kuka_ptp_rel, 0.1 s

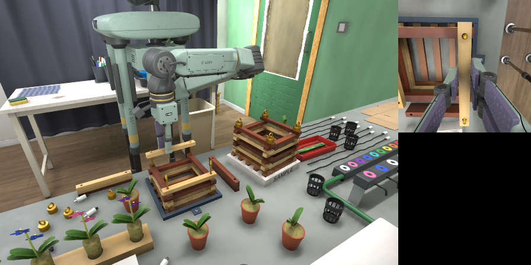R joints -50 109 68 129 61 94 7, 538 -116 126, 0 0 -100, -100 0 0, 15. Torso joints 581. Base. Camera 1097 -297 471, -79 41 -46, 47 88 -1

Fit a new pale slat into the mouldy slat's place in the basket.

PTP_REL {A1 0.01, A2 -0.15, A3 0.32, A4 0.23, A5 0.31, A6 -0.22, A7 -0.09}
GRIP(9.2)
